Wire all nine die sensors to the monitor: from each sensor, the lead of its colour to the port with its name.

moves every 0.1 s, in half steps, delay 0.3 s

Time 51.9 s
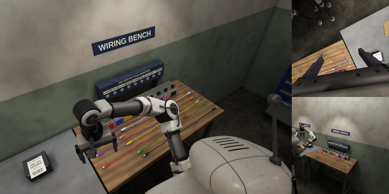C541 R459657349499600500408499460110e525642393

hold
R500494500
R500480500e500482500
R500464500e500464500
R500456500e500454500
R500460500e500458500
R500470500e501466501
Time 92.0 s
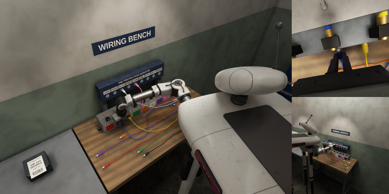C541 R459745465490599513580500560014e552675477

R494500511
R500500503
R501500501
hold
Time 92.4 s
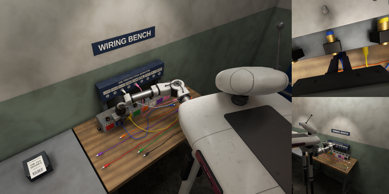C541 R459745466492599512580499560014e551676476

hold
R500500503501500501511
hold
hold
hold
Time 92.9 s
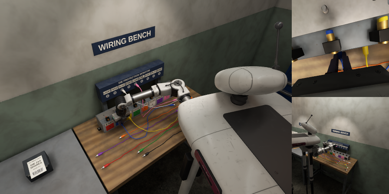C541 R459745466490599513580500560014e552675477

R500496497
R505482490
R515462481500502500500
R533436459500508500500
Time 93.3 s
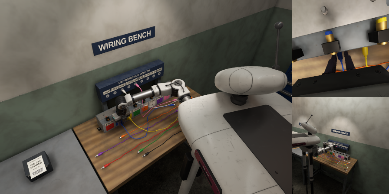C541 R459745466490598514580500560025e552675477

R550418436500518500500
R568424426500534500500
R586440431500550497500e540454499
R608460467500560497500
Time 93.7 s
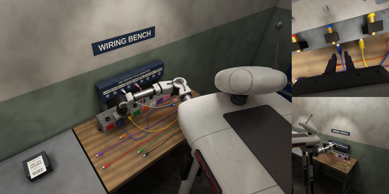C541 R462738462490598514581500558025e554670477

R625474511499568499500
R632486548499572499500
R630492566499572499500
R623498577499572499500
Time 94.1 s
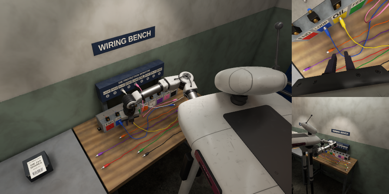C541 R478725449494598517595500530025e564660477

R619500584499572499500
R616502590499572499500e613500479
R611504594501572499500
R604508598501572499500
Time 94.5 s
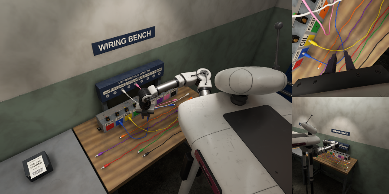C541 R505723461503598517598501480025e589656476

R598510603500572500500
R586514611499572499500
R574522619499570499500
R556536625501562499500
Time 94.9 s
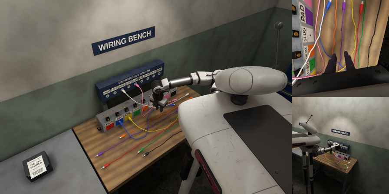C541 R528723480511598513575500434025e611655471

R539548624501554499500
R526560600501536499500
R520566570501518499500e488548519
R514554536
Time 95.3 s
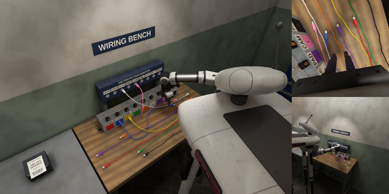C541 R544728504516599505535499406025e618658469

R505532514
R500512503
hold
hold
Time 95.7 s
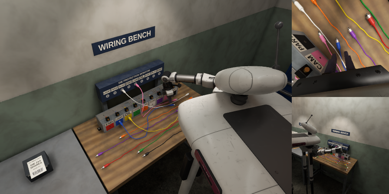C541 R550740520517598502518499402025e616667473

hold
R510514502500500503500
R521530505500500506500
R524544506498500507500
R517546504498500507500
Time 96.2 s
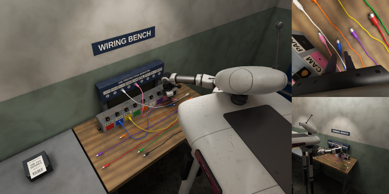C541 R550742520517598503518500402025e616668473

R508536500
R504520502
R500508500
R500504500
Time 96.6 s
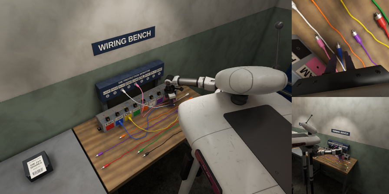C541 R554751521513599502518500402025e620673472

hold
R500500500500500500476
R500500500
hold
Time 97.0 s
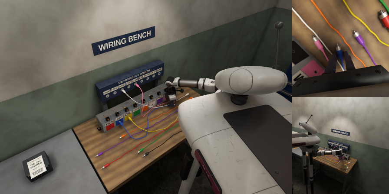C541 R554752521513599502518500402025e620674472

R500502500
hold
hold
hold
hold
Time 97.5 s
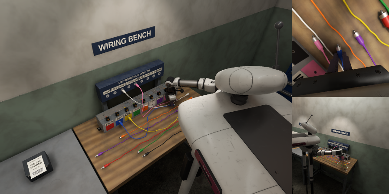C541 R554752521513599502518500402014e620674472

R499482499
R494456497500498500500
R485418492500490500500
R474390489500478500500
R461374481500460500500
R452372473500444500500
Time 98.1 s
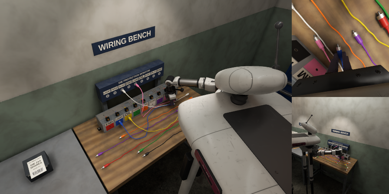C541 R554749521513599502519500402014e620672472

R439378466500434500500
R428388459500430500500
R413408452500430500500
R398430444500430500500e443482514
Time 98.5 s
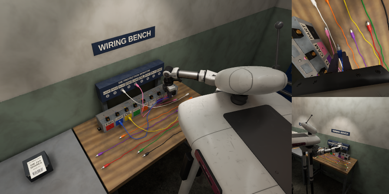C541 R546724517512599506544500410014e618659470

R387450437500430500500
R382466434500430500500
R380478433500430500500
R378488433499430501500
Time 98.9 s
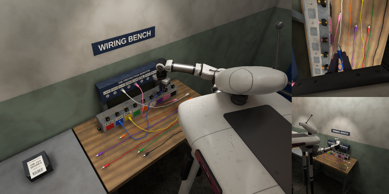C541 R529704507507599511582500442014e609652471

R378496433499430501500
R376502431500430500500
R376506434500430500500
R373508437499432501500
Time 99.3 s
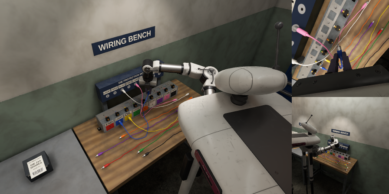C541 R504699494502599513599500489014e592651474

R371508444500440503500
R371510452501452501500
R384514473501470501500
R404514492
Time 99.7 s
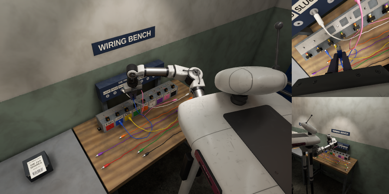C541 R478700480496599512592499538013e570654475

R440512508500498503500
R470508511
R491504511500500500500
hold
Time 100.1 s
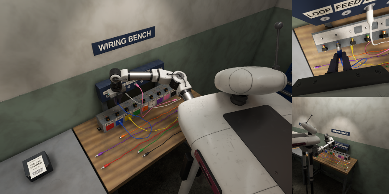C541 R454702473493599510580500560013e547657471

hold
hold
hold
hold
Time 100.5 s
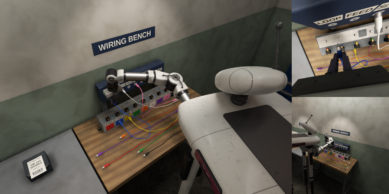C541 R450703475492599510580500560013e543658469

R500498500
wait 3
R488498516
R476498533
R468498539
